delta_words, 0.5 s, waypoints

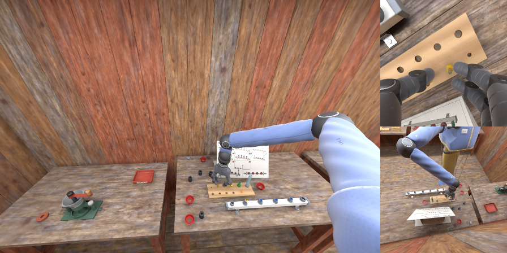R 215 807 590, 1 100 -1, -85 1 52, 29, tips 0 -26 177, 15 25 178, -15 25 178. Base. Camera 885, 0 50 87, 100 0 0

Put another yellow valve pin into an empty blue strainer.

R left 4 down 7 away 4 tipaway 1 close 1t500500500i500500500m500500500 B500500500
